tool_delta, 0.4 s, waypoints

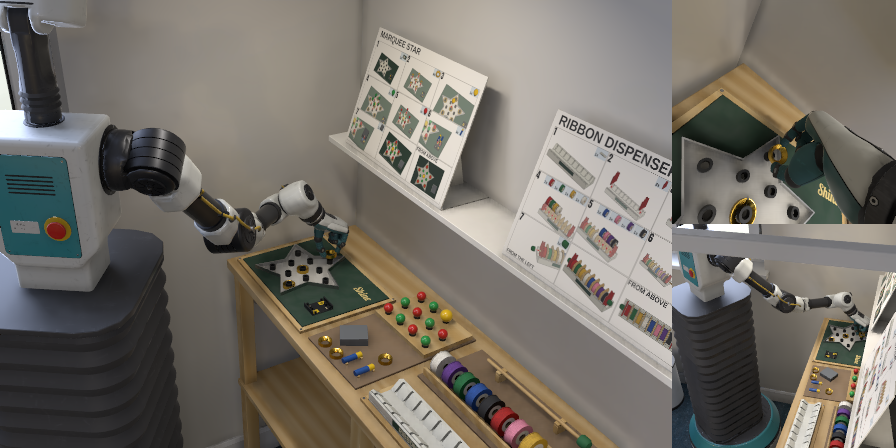R 2 1107 1813, 1 100 -1, 86 -1 52, 16, tips 15 25 124, 16 68 125, 7 45 63, -10 43 56, -22 42 51. Base. Camera 1160, 1 49 87, 100 -1 0

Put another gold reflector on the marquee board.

R507501506500501495485t500507498i501493499m500500500r500500500l501500500 B500500500
